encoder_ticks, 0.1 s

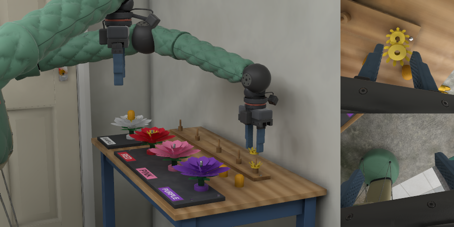R joints 116 72 -85 125 -66 108 -123, 547 -372 362, 0 0 -100, 0 -100 0, 110. L joints 101 10 -110 67 107 -78 79, 934 -74 97, 0 0 -100, 44 -90 0, 42. Torso joints 543. Camera 611 -1721 565, 4 98 -21, 100 -4 -1
3363,2863,1077,3469,1292,3282,653,110,3199,2163,799,2810,3265,1163,2948,42,543

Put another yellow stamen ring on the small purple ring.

3364,2862,1078,3467,1293,3284,653,110,3220,2162,800,2847,3275,1160,3005,34,541
